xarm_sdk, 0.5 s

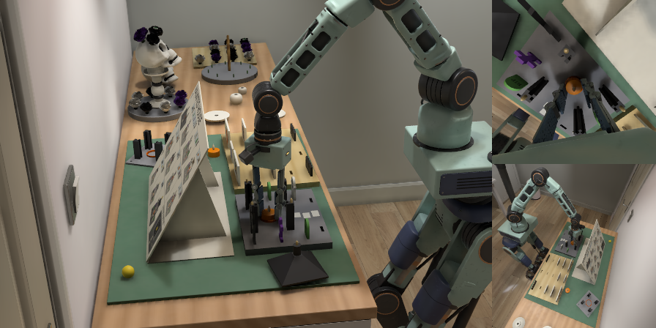R 488 114 54, 1 0 -100, 88 -48 1, 35. Base. Camera 637 1653 918, -6 -90 -43, -100 8 -4
arm.set_servo_cartesian([488.0, 113.5, 54.4, 179.6, -0.2, 61.3])
arm.set_gripper_position(213)
base.move(0.0, 0.0, 0.0)

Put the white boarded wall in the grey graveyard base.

arm.set_servo_cartesian([488.6, 112.8, 54.4, 179.6, -0.2, 61.3])
arm.set_gripper_position(300)
base.move(-0.1, 0.1, 0.0)
